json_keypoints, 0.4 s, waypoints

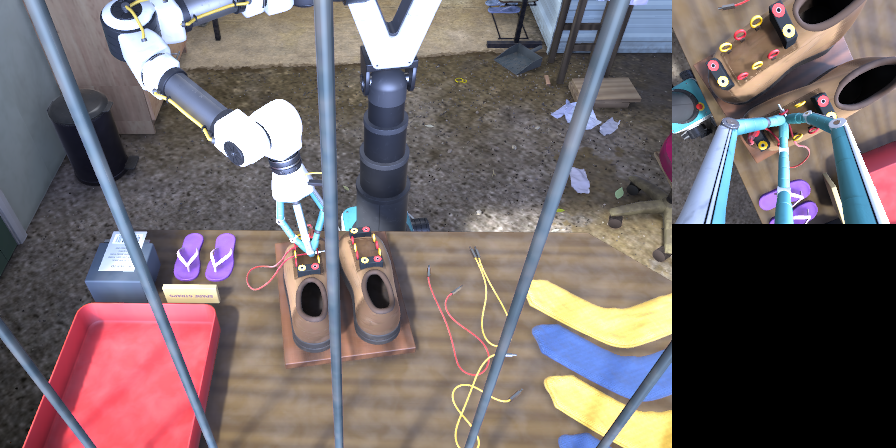R 479 -261 910, 18 15 -97, 52 -85 -4, 1, tips 0 -5 198, 8 5 198, -6 3 199. Base. Camera 1298 -305 1835, -69 8 -72, 14 99 -2
{"arm": {"points": [458.2, -279.1, 1027.1, 473.8, -251.9, 910.8, 484.6, -269.6, 909.9], "thumb": [0.0, -4.8, 198.2], "index": [7.7, 5.2, 198.3], "middle": [-5.5, 2.7, 198.6]}, "base": [0.0, 0.0, 0.000]}

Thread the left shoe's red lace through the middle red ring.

{"arm": {"points": [459.1, -285.0, 1025.4, 476.0, -251.2, 911.0, 486.7, -268.1, 909.4], "thumb": [0.0, -0.3, 196.6], "index": [0.7, 0.5, 195.5], "middle": [1.7, -0.8, 195.3]}, "base": [0.0, 0.2, 0.000]}
